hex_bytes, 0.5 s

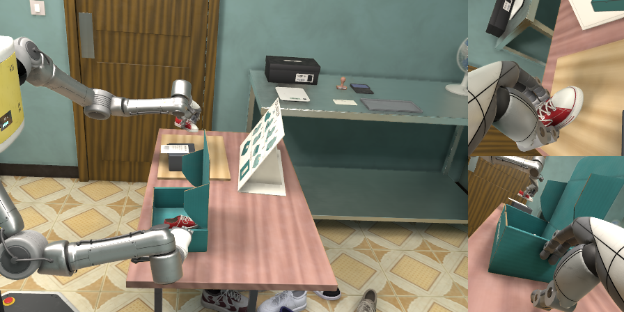R -111 873 1074, -7 83 56, 25 -53 81, 49, tips 13 18 134, 25 83 135, 6 84 135, -12 85 132. L -145 781 1822, -29 93 23, -61 0 -79, 27, tips 15 -29 134, 25 -74 136, 7 -71 136, -12 -69 131. Base. Camera 922, 4 45 89, 100 -8 0

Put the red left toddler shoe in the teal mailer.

800800800800800800861800800800800800800800800800800800800A29C4370A9BE7FAC4FE0E800800800800800800800800800800800800800800800
